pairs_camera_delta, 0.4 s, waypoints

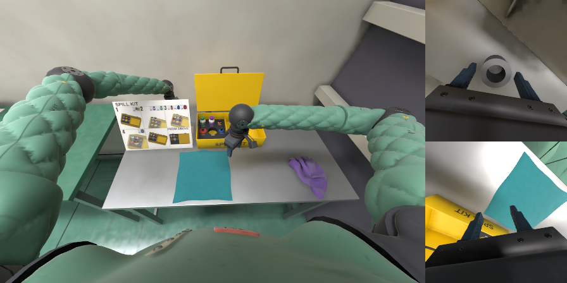R 100 39 665, 0 61 79, -67 59 -45, 60. L -278 -198 1047, 7 71 70, -88 38 -29, 84. Base. Head -5 52. Camera 753, 0 -61 -79

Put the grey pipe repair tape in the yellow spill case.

L: position x=+0 y=+0 z=+0 grip=-34 | base forward=+0 left=+0 turn_left=+0.0
